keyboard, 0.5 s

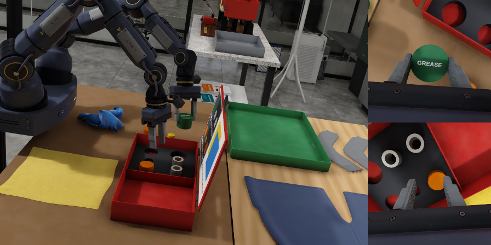R -2 628 1274, 14 98 -11, -47 -3 -88, 45. L 89 632 1522, 12 94 -31, -93 0 -37, 57. Base. Camera 1573, 5 39 92, 99 -13 0

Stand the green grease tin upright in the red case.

R> a54 r17 w8 i4 q18 j7 L> a13 f3 s94 e8 x10
